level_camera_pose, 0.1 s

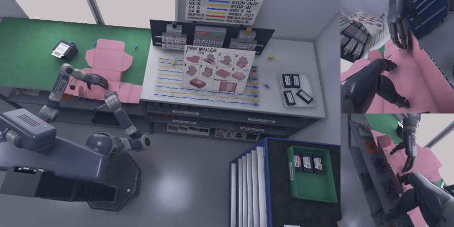R -391 1253 591, 0 100 1, -48 -1 88, 96, tips 15 -13 123, 21 108 123, 4 107 125, -12 107 121, -28 105 102. L -507 1275 720, 3 100 2, -100 3 -1, 96, tips 15 13 122, 21 -106 124, 4 -106 125, -13 -107 121, -28 -105 102. Base. Camera 2140, -1 92 38, 100 1 0
R402813398500600501452499588096t500500500i500500500m500500500r500500500l500500500 L373819430503600502400503499096t500500500i500500500m500500500r500500500l500500500 B500500500

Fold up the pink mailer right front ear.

R404809400500600500452500587096i501500500r500501501 L373823430500600500400500499089t501496501i501500500m499508503l500500501
